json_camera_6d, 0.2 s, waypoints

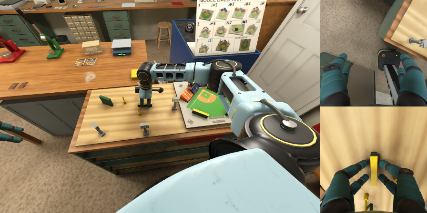R -86 -18 696, -11 61 79, 5 79 -61, 23, tips 19 -20 131, 19 19 131, -19 19 131, -19 -19 131. L -480 111 331, 0 61 80, 85 -42 32, 112, tips 19 66 131, 19 -66 131, -19 -66 131, -19 66 131. Base. Head -32 53. Camera 579, 0 -61 -80
{"right": {"position": [-0.086, -0.018, 0.696], "rotation": [0.993, 0.024, 0.118, 0.053, 0.794, -0.606], "gripper": 0.023, "thumb": [0.019, -0.020, 0.131], "index": [0.019, 0.019, 0.131], "middle": [-0.019, 0.019, 0.131], "ring": [-0.019, -0.019, 0.131]}, "left": {"position": [-0.480, 0.111, 0.331], "rotation": [-0.531, -0.674, 0.514, 0.848, -0.422, 0.322], "gripper": 0.112, "thumb": [0.019, 0.066, 0.131], "index": [0.019, -0.066, 0.131], "middle": [-0.019, -0.066, 0.131], "ring": [-0.019, 0.066, 0.131]}, "base": [0.000, 0.000, 0.000], "head": [-0.560, 0.918]}

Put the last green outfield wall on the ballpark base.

{"right": {"position": [-0.086, -0.016, 0.698], "rotation": [0.993, 0.028, 0.115, 0.047, 0.797, -0.602], "gripper": 0.015, "thumb": [0.019, -0.016, 0.131], "index": [0.019, 0.014, 0.131], "middle": [-0.019, 0.014, 0.131], "ring": [-0.019, -0.014, 0.131]}, "left": {"position": [-0.479, 0.111, 0.331], "rotation": [-0.531, -0.674, 0.514, 0.848, -0.422, 0.322], "gripper": 0.112, "thumb": [0.019, 0.066, 0.131], "index": [0.019, -0.066, 0.131], "middle": [-0.019, -0.066, 0.131], "ring": [-0.019, 0.066, 0.131]}, "base": [0.000, 0.000, 0.000], "head": [-0.558, 0.919]}
